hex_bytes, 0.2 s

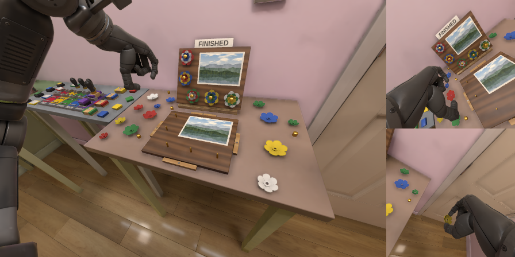R 362 145 167, 0 100 0, 52 0 85, 10, tips 15 30 124, 15 66 125, 7 44 70, -10 41 63, -21 40 57. L -142 148 356, 0 100 -1, -38 -1 -93, 34, tips 15 -13 110, 16 -80 111, 6 -44 74, -10 -40 66, -22 -39 60. Base. Head 20 26. Camera 1170, -7 67 74, 99 10 0

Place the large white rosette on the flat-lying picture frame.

804800800800800800E848008008008008008008008008008008008008008008006A06718FE8087FE795A68800800800800800800800800800800800800800800800800800800800800
